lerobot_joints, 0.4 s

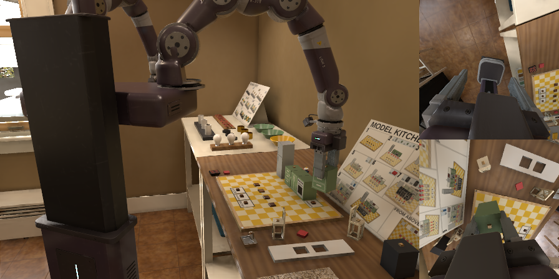R joints 71 44 40 73 -1 23 57, 194 -579 153, -1 0 -100, -80 60 0, 47. L joints -13 36 19 97 0 28 13, 452 99 256, 0 0 -100, 0 -100 0, 94. Torso joints 910. Base. Camera -684 -540 493, 90 33 -28, 34 -94 -2
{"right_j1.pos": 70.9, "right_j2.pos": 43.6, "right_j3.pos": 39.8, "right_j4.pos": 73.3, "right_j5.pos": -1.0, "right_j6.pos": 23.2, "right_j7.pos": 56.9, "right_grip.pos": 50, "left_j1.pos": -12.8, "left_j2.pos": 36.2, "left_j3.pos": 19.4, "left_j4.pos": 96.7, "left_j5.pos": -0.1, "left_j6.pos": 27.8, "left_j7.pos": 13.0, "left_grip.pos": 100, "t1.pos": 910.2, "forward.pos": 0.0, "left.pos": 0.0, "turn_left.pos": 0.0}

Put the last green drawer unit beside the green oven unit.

{"right_j1.pos": 63.5, "right_j2.pos": 55.1, "right_j3.pos": 39.3, "right_j4.pos": 65.6, "right_j5.pos": 0.4, "right_j6.pos": 20.0, "right_j7.pos": 84.4, "right_grip.pos": 38, "left_j1.pos": -12.8, "left_j2.pos": 36.0, "left_j3.pos": 19.5, "left_j4.pos": 96.8, "left_j5.pos": 0.0, "left_j6.pos": 27.7, "left_j7.pos": 12.8, "left_grip.pos": 100, "t1.pos": 910.2, "forward.pos": 0.0, "left.pos": -0.1, "turn_left.pos": 0.0}
